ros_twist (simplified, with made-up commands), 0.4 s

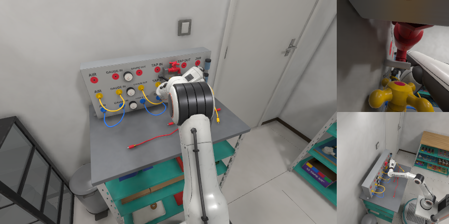R 768 -402 140, 48 -69 -54, -15 -67 72, 0, tips 17 54 153, 26 79 157, 9 65 89, -14 62 79, -31 60 72. Base. Head -23 38. Camera 19 121 586, 72 -31 -62, -40 -92 0

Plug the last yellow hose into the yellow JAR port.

twist: {linear: {x: -0.016, y: -0.008, z: 0.003}, angular: {x: -0.03, y: 0.24, z: 0.20}}
gripper: {position: 0.001}
thumb: {thumb_x: -0.004, thumb_y: -0.013, thumb_z: 0.011}
index: {index_x: -0.002, index_y: 0.012, index_z: 0.011}
middle: {middle_x: 0.000, middle_y: 0.000, middle_z: 0.000}
ring: {ring_x: 0.000, ring_y: 0.000, ring_z: 0.000}
little: {little_x: 0.000, little_y: 0.000, little_z: 0.000}
cmd_vel: {linear: {x: 0.000, y: 0.000}, angular: {z: 0.000}}
head: {pan: 0.00, tilt: 0.00}
